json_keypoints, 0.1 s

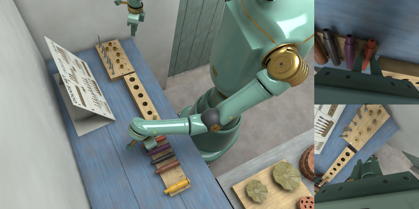R 498 -263 1017, 6 -2 -100, -34 -94 -1, 26. L 489 233 789, -34 -7 -94, 23 -97 -1, 21. Base. Camera 621 643 1814, -16 -50 -85, -98 21 6
{"right": {"points": [490.4, -261.0, 1136.4, 505.8, -241.2, 1016.8, 490.2, -284.5, 1016.4]}, "left": {"points": [529.9, 242.4, 901.8, 493.9, 213.7, 789.1, 484.4, 253.3, 789.4]}, "base": [0.0, 0.0, 0.000]}

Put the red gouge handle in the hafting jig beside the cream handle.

{"right": {"points": [490.4, -261.0, 1136.1, 505.8, -241.2, 1016.5, 490.1, -284.5, 1016.2]}, "left": {"points": [529.0, 242.7, 901.5, 490.7, 223.6, 788.9, 486.0, 243.2, 789.0]}}
